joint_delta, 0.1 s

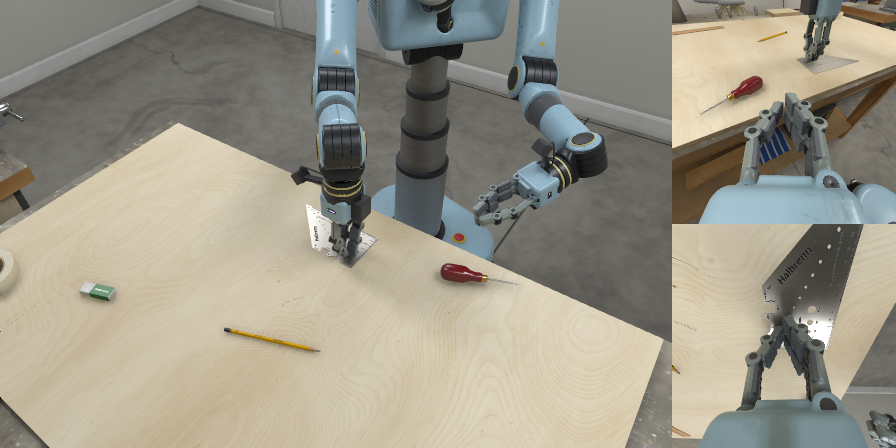R joints 55 10 59 5 -110 -52, 624 -335 21, 1 -2 -100, -73 68 -2, 0. L joints 39 -13 63 59 -72 106, 631 -84 61, 27 -92 -27, -96 -28 0, 3. Torso joints 401. Camera 1296 -417 738, -72 7 -69, 15 99 -5

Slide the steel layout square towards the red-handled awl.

R529442431467541531501 L504501493502501498504
